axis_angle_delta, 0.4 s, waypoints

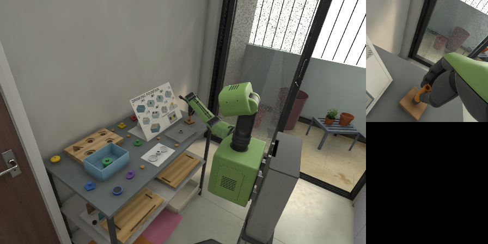R 536 -677 929, 19 -2 -98, -13 -99 0, 8, tips 16 36 124, 23 59 125, 6 57 125, -10 41 58. Base. Camera -29 709 1791, 35 -77 -53, -89 -45 7

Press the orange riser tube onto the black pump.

position: 0.0 0.1 2.1; gripper: 0.0; thumb: 0.1 1.2 -0.4; index: -0.1 -0.6 -0.2; middle: 0.0 -0.6 -0.3; ring: 0.0 0.0 -0.1
base: 0.0 0.0 0.0
